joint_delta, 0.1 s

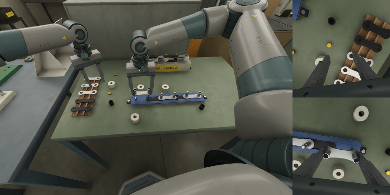R joints 108 36 -110 114 -80 76 -89, 543 -162 89, 0 0 -100, 28 96 0, 92. L joints 99 17 -99 79 -80 86 -105, 683 60 109, 0 0 -100, -26 97 0, 63. Torso joints 671. Camera 130 -29 533, 61 -24 -75, -36 -93 0

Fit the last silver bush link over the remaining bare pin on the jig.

R495499499499495497497488
